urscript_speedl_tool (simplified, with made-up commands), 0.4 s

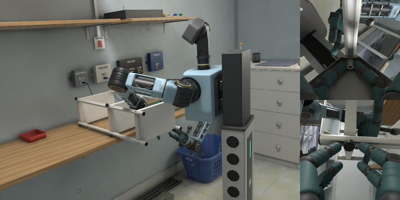R 97 559 1520, -54 -65 -54, -68 -5 74, 26, tips 19 -21 131, 19 21 131, -19 20 131, -19 -21 131. L 66 512 1518, 75 63 20, 48 -73 49, 112, tips 19 92 115, 19 -92 115, -19 -12 132, -19 13 133. Base. Camera 1346, -2 23 97, 100 8 0

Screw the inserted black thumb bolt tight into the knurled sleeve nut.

right: speedl(in_tool([0.015, 0.035, -0.002, -0.17, -0.01, -2.12]), a=5)
right: rq_move(195)
right: set_thumb([0.000, 0.000, 0.000])
right: set_index([0.000, 0.000, 0.000])
right: set_middle([0.000, 0.000, 0.000])
right: set_ring([0.000, 0.000, 0.000])
left: speedl(in_tool([0.000, 0.000, 0.000, 0.00, 0.00, 0.00]), a=5)
left: rq_move(0)
left: set_thumb([0.000, 0.000, 0.000])
left: set_index([0.000, 0.000, 0.000])
left: set_middle([0.000, 0.000, 0.000])
left: set_ring([0.000, 0.000, 0.000])
set_base([0.000, 0.000, 0.000])
